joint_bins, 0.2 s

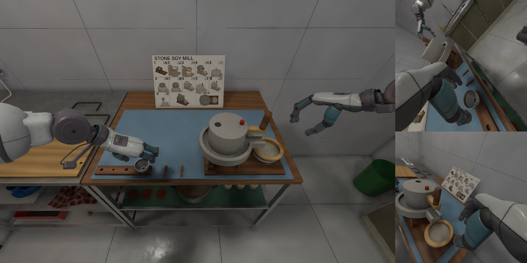R joints 104 85 -87 112 107 -40 -9, 633 -381 225, 0 29 -96, 87 48 14, 44, tips 21 26 153, 29 91 155, 6 90 154. L joints 125 70 -124 124 97 -31 -52, 565 226 109, 29 1 -96, -2 100 0, 80, tips 21 -7 153, 30 -108 155, 6 -108 154. Torso joints 472. Base. Head 0 46. Camera 201 1 634, 70 0 -72, 0 -100 0

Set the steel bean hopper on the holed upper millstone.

128 128 128 129 127 128 129 95 128 128 128 128 128 128 128 128 128 126 128 128 128 127 129 127 172 128 128 128 128 128 128 128 128 128 128 128 128 128 128 128
